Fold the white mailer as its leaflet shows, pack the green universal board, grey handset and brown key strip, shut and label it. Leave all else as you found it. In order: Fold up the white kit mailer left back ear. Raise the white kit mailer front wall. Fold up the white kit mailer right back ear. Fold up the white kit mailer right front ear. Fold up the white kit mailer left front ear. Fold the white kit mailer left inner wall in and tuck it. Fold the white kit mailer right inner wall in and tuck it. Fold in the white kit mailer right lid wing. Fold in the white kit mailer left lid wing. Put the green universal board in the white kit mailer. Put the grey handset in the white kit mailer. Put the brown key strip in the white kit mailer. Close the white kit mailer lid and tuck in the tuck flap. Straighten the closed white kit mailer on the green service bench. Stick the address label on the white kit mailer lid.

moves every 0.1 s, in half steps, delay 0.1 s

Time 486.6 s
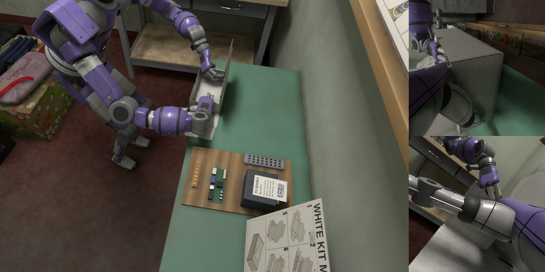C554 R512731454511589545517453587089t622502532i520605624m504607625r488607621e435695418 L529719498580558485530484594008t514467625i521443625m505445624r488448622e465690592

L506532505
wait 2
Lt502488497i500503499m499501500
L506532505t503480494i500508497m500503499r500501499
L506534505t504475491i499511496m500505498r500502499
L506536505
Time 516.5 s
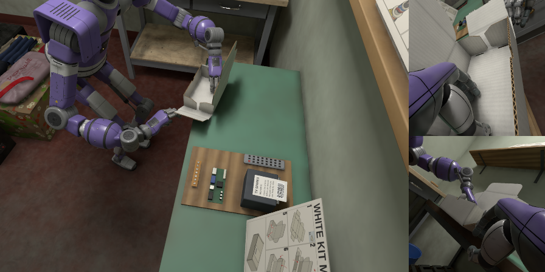C554 R476727436556565551547424545013t517540619i521566623m505572623r488578621e371708419 L520723488500600498486502599052t515487624i521420626m504420626r487419621e480691573

R523448503498476503500m499510503
R531450506496478505500m499507501e557480455
R538452506496476505500m499505501e567480458
R538454509496478502500e570482468 Lt502498501
R546454515496480502500m500501500r499501500
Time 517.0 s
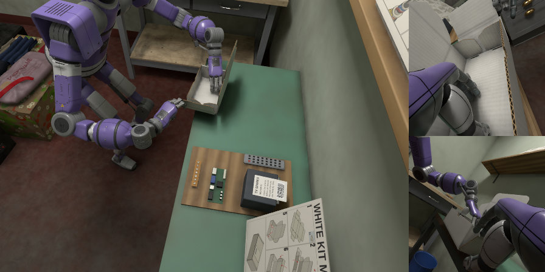C554 R482714437542568560539427556047t515517625i521577626m504580626r488578621e384703407 L520723488501600498486502599052t513486624i521420626m504420626r487419621e480691573

R550458523495480504500 Lt503499501
R553462530492482504500m500500499
R553468533491484506500m500499500 Lt504499501
R551480539487488508500 Lt505500500
R547492543481492508500
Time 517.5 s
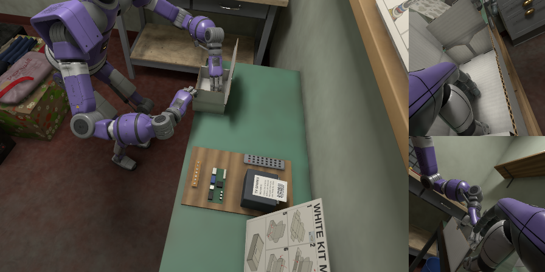C554 R494704443529573562531432566047t515516625i521577626m504579625r487577621e404699403 L521723488501600498486502599051t513485625i521420626m504420626r487419621e480691573

R535504539478496509500m499500500r501502501 Lt506500500
R523512533478498509500 Lt506500501
R515516529478500509500r501504501 Lt507500501
R512516524478500509500r500505501 Lt508500501
R509512517478500509500m498502500r500506501
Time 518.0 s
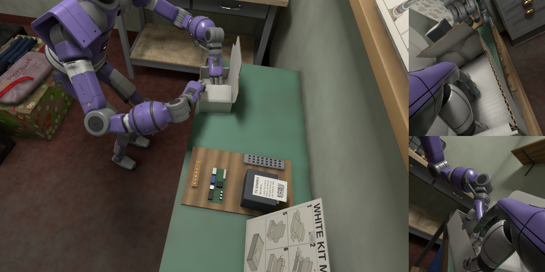C554 R501705452520585549532447579045t515516625i521577626m505577625r488575621e416695403 L521723488501600498486502599052t512486624i521420626m504420626r487419621e480691573

R506512512477500510500r500508502 Lt509499501
R506512512477500510500m498504500 Lt510499501
R504512511480500510500r501509503
R504512511481500508500m497505499r501510503 Lt511499501
R506512509484500508500
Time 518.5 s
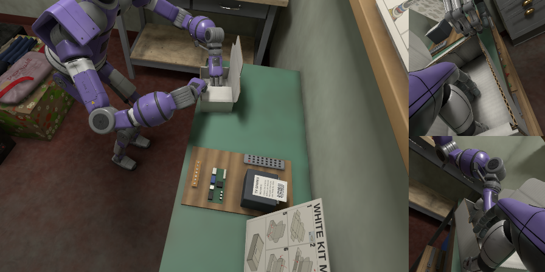C554 R502707454514594531536466587045t515516625i521577626m505575626r487575620e422691402 L521723488501600498486502599052t512487624i521420626m504420626r487419621e480691573

Rm497506499r501511503 Lt512499501
Rr501511504 Lt512499500
Rm496506499r501511504 Lt512498500
R502508504500500503500m496507499r501511504 Lt512498500
Rr501512504 Lt513497500
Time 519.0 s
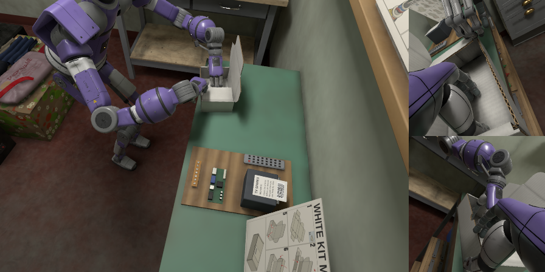C554 R502707454512596524537474589045t515516625i521577626m505576626r487576620e424689402 L521723488501600498486502599053t513488624i521420626m504420626r487419621e480691573

Rm496507498r501512504
R501508506502500504500m496507498r501513505 L492520501496500502500
R496508509502504504500m495508498 L492520501496504502500t513497500
R489508514502506504500 L490520503496508502500
R483510519502510504500r502513505 L490520503498512503500t513497501
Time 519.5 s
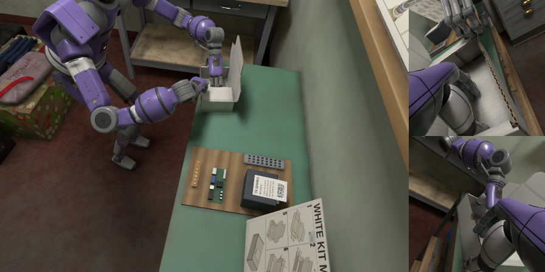C554 R502707454512597523538474589045t515516625i521577626m505577626r487577620e423689402 L521723488502600498488503599052t514487624i521420626m504420626r487419621e480691573

R477512523502512504500 L488520503498514503500
R480510520502512504500m498504499r503507502 L488520503496516502500
R480504513502512504500m501496501r502502500 L488522503496516502500t509497500
R479502514502514501500m502494501r501499500 L489522504496516502500t508498500
R479502514500514500500r501497500e474502491 L489522504498516503500t507499500
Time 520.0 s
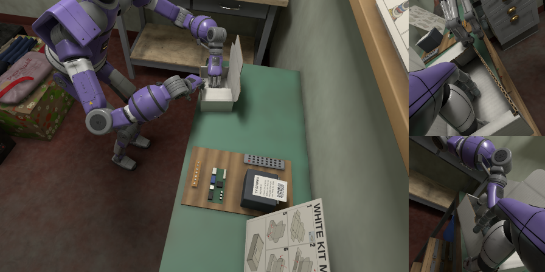C554 R497708458513597522548474584049t515516625i521577626m501583624r488590625e417692401 L520723489501600497501503600051t518485625i521420626m504420626r487419621e481690573

R479502514500514500500m502497501r500495499 L489522504498516503500t506500500
R482500514500514500500r499494499 L489522504496516502500
R484500515502512501500m501500500r499494498 L489522504496514502500t505502501
R486500512502510501500r499494498 L491522506498512503500t504502501
R493498500504502498500r500495498 L494522505498508503500t504503501
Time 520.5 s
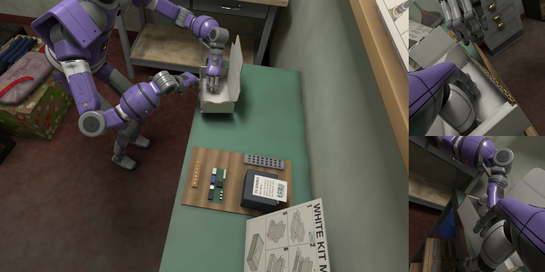C554 R492708462516597521558474577046t515516625i521577626m504578626r488583624e411693400 L518723489501600498514502599049t518484624i521420626m504420626r487419621e482689572

R497494488509494494500 Lt503504501
R503490477512488491500
R502488474514484491500 Lt502506501
R503488472514482491500 Lt501506500
R504488475514484491500 Lt501507500
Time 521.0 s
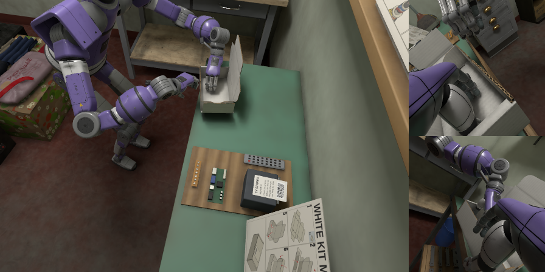C554 R491706459519594529552465578046t515516625i521577626m504578625r488578622e407693398 L518723489500600498518502598049t518483625i521420626m504420626r487419621e483689571

R503492472514484491500 Lt500507500
R502496474516484492500 Lt500507501
R501500473515482494500 Lt500508501
R502500471515482494500 Lt499508501
R502500471515482494500
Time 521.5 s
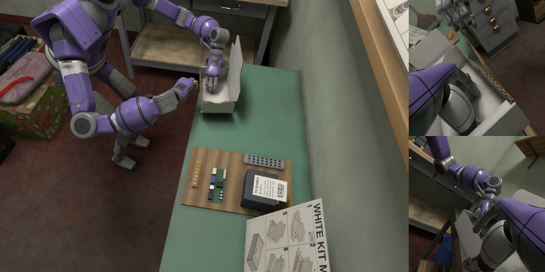C554 R491704453521587545537451579046t515516625i521577626m504578625r488578622e406693398 L518723489500600498518502598050t517484624i521420626m504420626r487419621e483689571

R502502471516482495500 Lt499509501
R501506466515482496500
R499510459515484496500 Lt498510501
R498512450515484496500 L498522506t498510500
R499514442514488495500
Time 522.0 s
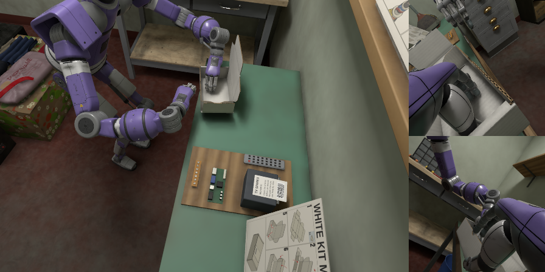C554 R491704444517579559522438575046t515516625i521577626m504578625r488578622e409694400 L518723489500600497518502598050t517485625i521420626m504420626r487419621e483689571

R505518434510492497500 Lt498511500
R516520429504498501500 Lt498511500
R545512444499502502500
R569504465496504502500 Lt498511500
R575500481493504502500 Lt498511500
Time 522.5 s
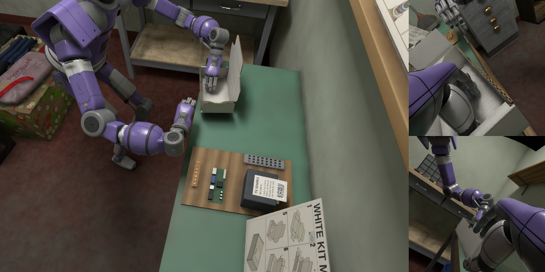C554 R493708428516573566517432571046t515516625i521577626m504578625r488578622e417691400 L517723489500600498518502598051t516486624i521420626m504420626r487419621e482689571

R557500488493504502500
R532500494 Lt498512500
hold
hold
hold
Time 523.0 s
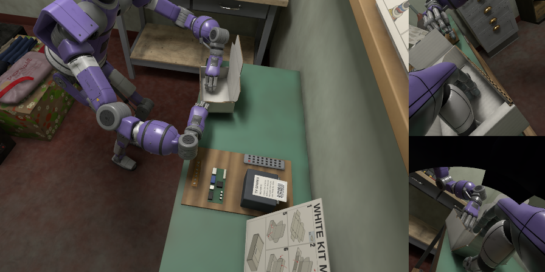C554 R505708425516575564519434573046t515516625i521577626m504578625r488578622e430685403 L518723489500600497517502598051t516486624i521420626m504420626r487419621e482689571

Lt497512501
R503502500
R506504499
hold
hold
Lt497513499
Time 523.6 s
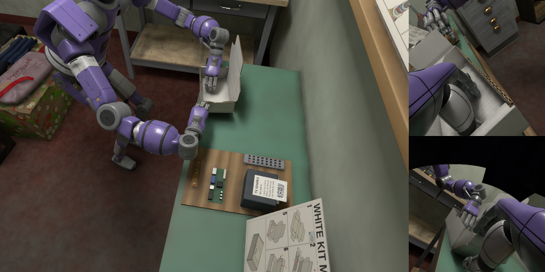C554 R505708425516575564519434573046t515516625i521577626m504578625r488578622e430685403 L517723489500600497517503598051t515486625i521420626m504420626r487419621e483689571

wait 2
B501499501
L500522507497502500500 B502497503
L498522509497504500500 B503495506
L497522508 B504494508
L496522509499506502500 B505493509
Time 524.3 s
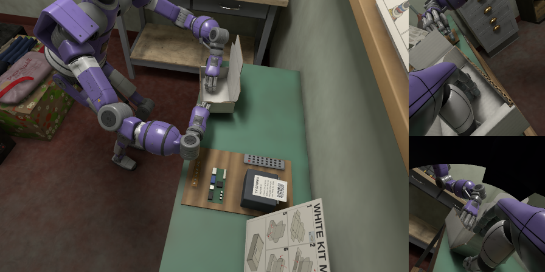C554 R506708425516575564518434573046t515516625i521577626m504578625r488578622e431685402 L517723489500600497518503598052t515487624i521420626m504420626r487419621e482689571

L496522509 B505491511
L494522508498506503500 B506489513
L491522508497508500500 B507488515
L491522508497508500500 B508488516
L493522510499508502500 B509487517
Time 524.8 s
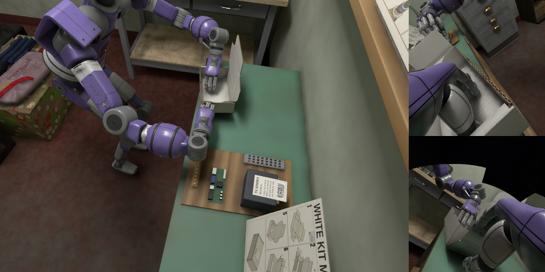C554 R511708424513575564515434574046t515516625i521577626m504578625r488578622e436685398 L517723489501600497518503598052t515487624i521420626m504420626r487419621e480689570

L492522511498508503500t498512500 B509486517
L490522510498508503500t498512500 B509485518
L490522510499508502500 B509486517
L490522510497508500500 B509486517
L490520510496508502500 B509487517
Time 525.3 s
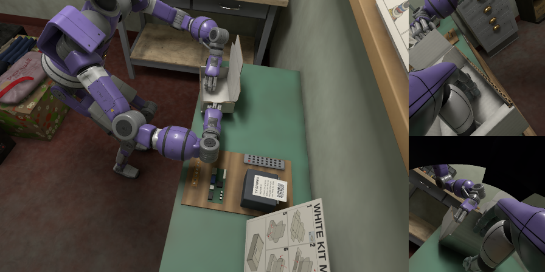C554 R518708423509575565510434575046t515516625i521577626m504578625r488578622e445685393 L517723489500600498518502598052t515487624i521420626m504420626r487419621e478689567

L491520508498508503500 B508487517
L491522508498508503500t498511501 B507488515
L493520510497508500500 B507488514
L493522510497506500500 B506490513
L494522508498504503500t499510500 B506491511
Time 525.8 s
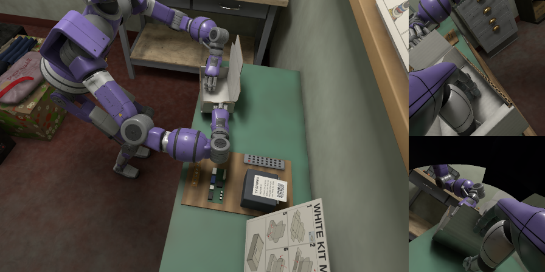C554 R524708423505575565506434575046t515516625i521577626m504578625r488578622e453685389 L517723489501600497518502598052t515487625i521420626m504420626r487419621e475689565

L496522509498504503500 B504493508
L496522509 B503495506
B502497505
L498522509496502502500
hold
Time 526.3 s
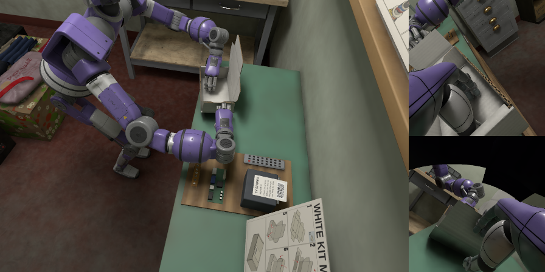C554 R526708423503575566504434575046t515516625i521577626m504578625r488578622e457685387 L517723489500600498517502598052t514486625i521420626m504420626r487419621e474689564

hold
R494500511497492500500 L502506501500500500500
R487498523494486501500 L502508501t500511500
R485490544494486501500 L502512501t500509499
R484482558496490499500 L500516503t500503499
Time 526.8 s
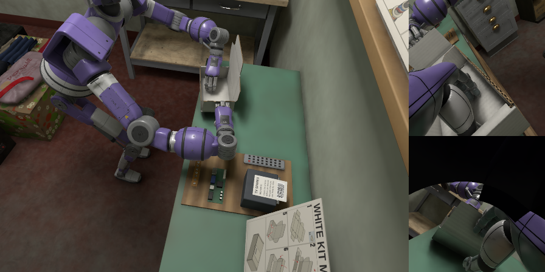C554 R525708427499577564500436577046t515516625i521577626m504578625r488578622e458685387 L518723489501600498518502598058t514493625i521420626m504420626r487419621e474689564

R486480568496494499500 Lt500502500
R490482573496498499500 Lt501499500i500502499m500501499
R493492572492500501500 Lt501484500i500508499m500504499
R493500572487500500500 Lt502472497i500514498m500507498
R496506558481500498500i501501500 Lt502469496i500513498m500506499
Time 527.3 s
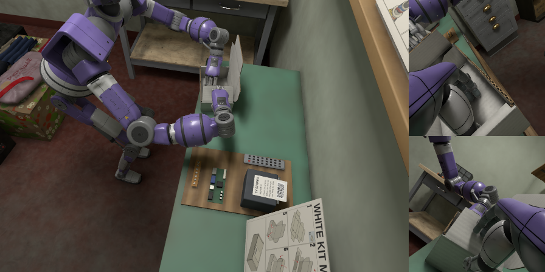C554 R521704444497581559497441581046t515516625i521577626m504578625r488578622e456689390 L518723489501600499518501598054t515492624i521425625m504423625r487419621e474689564

R496512545477500497500i501502500 Lt500496500i500492501m500496501
R499512527476500499500
R499510514476500499500e510484493 Lt500512501m500494501
R500508510474500498500 Lt500511501
R501510508474500498500 Lt500512501i500497500
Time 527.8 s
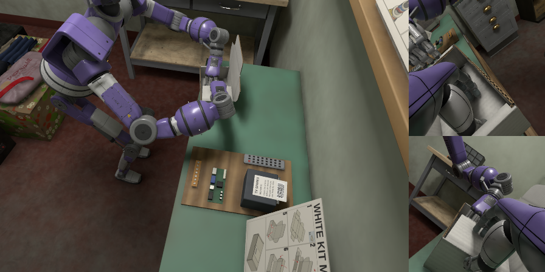C554 R521706452498591541496459591046t515516625i522578626m504578625r488578622e458688391 L518723489501600498518502598045t515480623i521422625m504420625r487419621e474689564

R500510507477500500500i499499500 Lt500512502i500497500
R501508506482500501500m500500501 Lt500513502
R500504503488500499500 Lt500514502i500501500
Rm500500501 Lt500515501i500501500
Lt500516501
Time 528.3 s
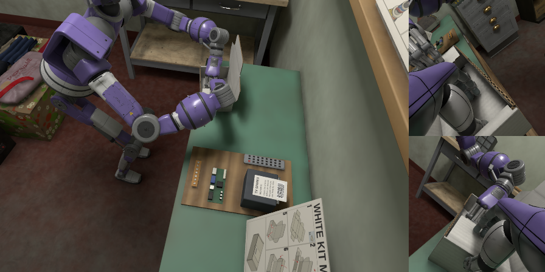C554 R520708453499597526496474597046t515516625i521578626m504577625r488578622e460685391 L518723488501600498518502598047t515482624i521419625m504420625r487419621e474689563

Lt500517500
R502504501 Lt500518500
R500512503496500495500 Lt500518500
R496520505494500488500 Lt500518500
R495524504491500483500m500501500 Lt500518499
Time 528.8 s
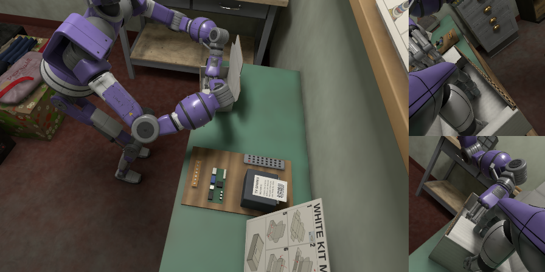C554 R520709453502597524495476597046t515516625i521577626m504577626r488578622e460685390 L518723488501600498518502598050t515484625i521420625m504420625r487419621e474689563

R495524504491502483500
R495522504489502484500 Lt500517499
R496518502491502486500
R496514502490502487500i501500500 L500516507t500513500
R495514504488502489500
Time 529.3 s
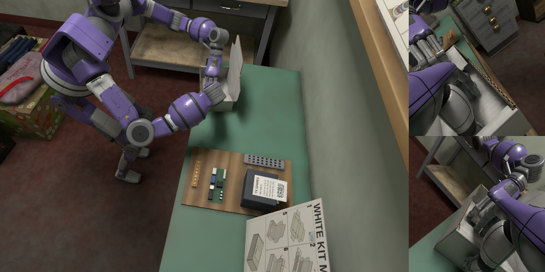C554 R519714453516597516494484599047t515516625i520578626m504578626r488578622e455688388 L518723488501600498518502598056t515490624i521420625m504420625r487419621e474689563

R495514504487502490500 Lt500510500
R496514502490502490500
R496514502490502490500i501499500m500499500 Lt501508499
R496514502490502490500i500498500 Lt501507499
R496514502490502490500 Lt501505500
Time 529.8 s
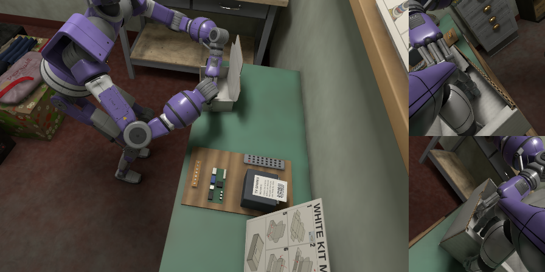C554 R518717453526596507495494600047t515516625i521579625m504578626r488578622e452689386 L518723489501600498518501598058t515492624i521420625m504420625r487419621e474689563

R496512502490502490500 Lt500504500
Lt500503500
Lt500502500
Lt500501501
Lt500500501
R503504500t500503500m500497500r500497500 Lt500499501
R502508497t500505500i500499500m500494500r500495500 Lt500499500
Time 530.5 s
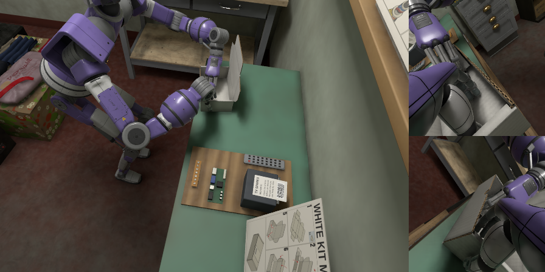C554 R517718453531595502496500600046t515516625i521578625m504577626r488578622e451690385 L518723489501600498518501598057t515491624i521420625m504420625r487419621e474689564

R503514492t500505500i500499500 Lt501498500
R503514490t500505500i500499500m500499500r500495500
R502510491t500505500i500501500r500495500 Lt500497501
R502506491503500500500t500505500i500501500r500495500 Lt500496501
R502502491507498500500t500505500r500495500
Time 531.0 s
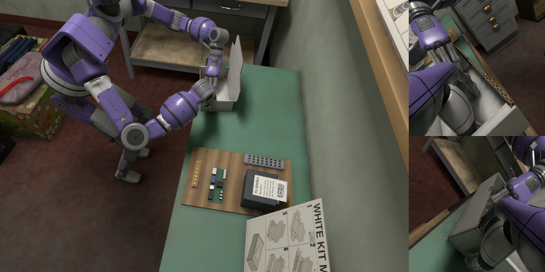C554 R517720452531595502495500600038t515523625i521578625m504574626r488571622e450690385 L518723489501600499518501598056t515490624i521420625m504420625r487419621e474689564

R502500491512496501500t500505500r499500500 Lt500495500
R503498490516494502500t500505500
R504494488520494500500t500505500 Lt500495500
R504494488523494500500t500504500 Lt500494500
R503494490522494501500t500505500
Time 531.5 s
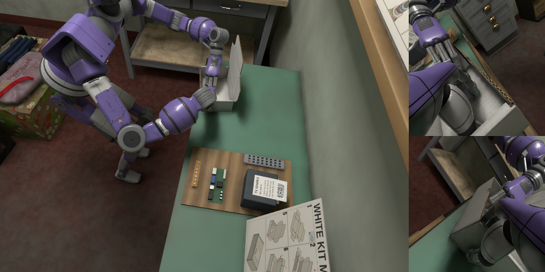C554 R518720450530594514492488599032t515530625i521579625m504575626r487571622e447691383 L518723489501600499518501598055t515489625i521420625m504420625r487419621e474689564

R502496491519494502500t499505500
R502494494513496502500t499505499 Lt501493500
Rt500506498i500496500m500496499
R503496500493502500500t502520492i500487498m500492498r501497499
R500498503481506498500t504532484i500479496m500487496r501495499 Lt500492500
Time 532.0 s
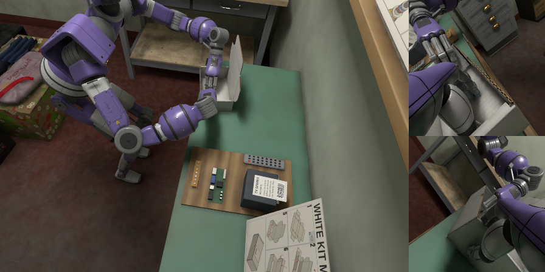C554 R518718449528592528488475596027t515535625i521579626m504576626r487571622e445692383 L518723489501600499518501598054t515489625i521420625m504420625r487419621e474689564

R500498503484506498500t505534482i499479495m500488496r501495499
Rt505532482i499482495m501489496r500495499 Lt500491499
Rr500495499
Rt505532482m501490497 Lt500490499
R502498504503500500500r500497499
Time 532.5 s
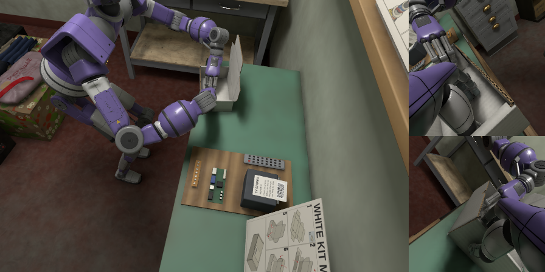C554 R518718448530594518491484598015t516540623i521571625m504570624r487568621e446691382 L518723489501600499518501598054t515489624i521420625m504420625r487419621e474689564

R502498504512496501500 Lt500489500
R501498506522492501500
R500498503530490503500 Lt500488500
R500496500536490502500
R501496498529492502500 Lt500487499
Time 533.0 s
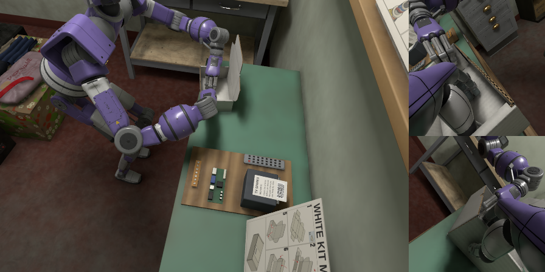C554 R518718448528591531487472595014t516540623i521570624m504569625r487568621e445693383 L518723489501600499518501598054t515489624i521420625m504420625r487419621e474689564

R502498501517494501500t504531484r501495499
R501498506503498500500 Lt500488499
R500500507493502500500e502492491
R500498510493504500500t504528485r500497499
R501498508497502500500i500488497r500498499
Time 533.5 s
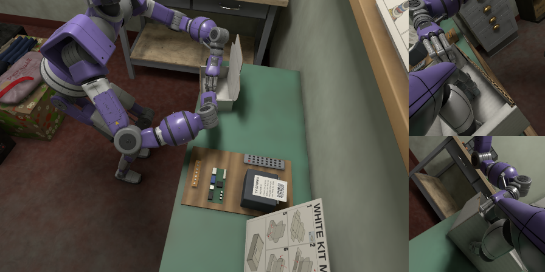C554 R518718448527588540484463592008t516543622i521567624m505567624r488567621e444694384 L518723489501600498518502598052t515486624i521420625m504420625r487419621e474689564

R500498507m500494498
Rr500497499
R498498509500500500500r500496499
R499500514487504500500
R498502519473508499500 Li499500501m500499501
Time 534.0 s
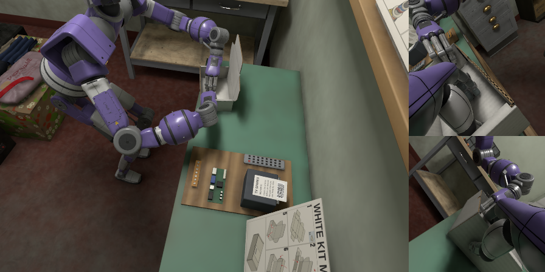C554 R518718448527589537485466593008t516543622i521566624m505566624r488567621e444693383 L518723489501600498518501598052t515486624i521420625m504420625r487419621e474689564

R498504519468510499500m500495498r500498499
R499504517471510498500t504529484i499491497m500496499r501500500 Lm500501500
R500506513493502500500t504530483m500497499r500501500 Lm500500499
R501506508514496501500r500499500 Lt501491499i500500499
R501506506529492502500i500491497r500499500
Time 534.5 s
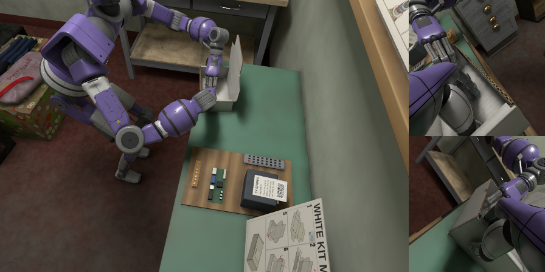C554 R518719448530594516491486599008t516542623i521565624m504565623r488565620e447690382 L518723489501600498518501598051t515486624i520420626m504420625r487419621e474689564

R501504506527490501500t504529484 Li501499499
R500502507519494502500r500499500
Rt504527485m500495499 Lt500493500
hold
R500500510503498500500
